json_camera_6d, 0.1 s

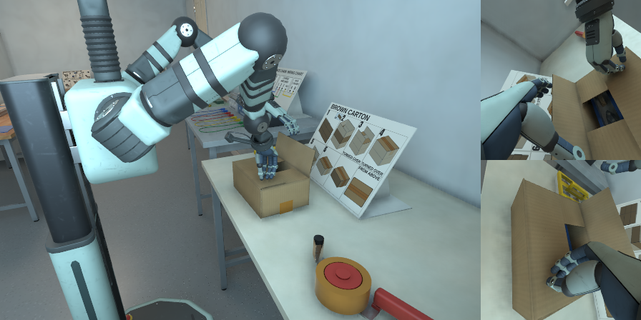R 71 49 887, -4 97 23, 48 -18 86, 5, tips 13 30 105, 18 48 105, 3 48 105, -10 48 102. L 125 -88 986, 9 95 31, -68 -17 71, 81, tips 12 31 89, 18 -110 89, 3 -110 91, -11 -111 88. Base. Camera 1282, -5 -92 -38
{"right": {"position": [0.071, 0.049, 0.887], "rotation": [-0.876, -0.142, 0.460, 0.480, -0.182, 0.858], "gripper": 0.005, "thumb": [0.013, 0.030, 0.105], "index": [0.018, 0.048, 0.105], "middle": [0.003, 0.048, 0.105], "ring": [-0.010, 0.048, 0.102]}, "left": {"position": [0.125, -0.088, 0.986], "rotation": [-0.729, 0.274, -0.627, -0.679, -0.169, 0.714], "gripper": 0.081, "thumb": [0.012, 0.031, 0.089], "index": [0.018, -0.110, 0.089], "middle": [0.003, -0.110, 0.091], "ring": [-0.011, -0.111, 0.088]}, "base": [0.000, 0.000, 0.000]}

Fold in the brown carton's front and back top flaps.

{"right": {"position": [0.069, 0.053, 0.887], "rotation": [-0.877, -0.144, 0.458, 0.478, -0.176, 0.861], "gripper": 0.006, "thumb": [0.013, 0.030, 0.105], "index": [0.018, 0.050, 0.106], "middle": [0.003, 0.049, 0.106], "ring": [-0.010, 0.049, 0.102]}, "left": {"position": [0.125, -0.102, 0.993], "rotation": [-0.640, 0.308, -0.704, -0.760, -0.116, 0.640], "gripper": 0.081, "thumb": [0.013, 0.031, 0.089], "index": [0.018, -0.110, 0.090], "middle": [0.003, -0.110, 0.091], "ring": [-0.011, -0.111, 0.088]}, "base": [0.000, 0.000, 0.000]}
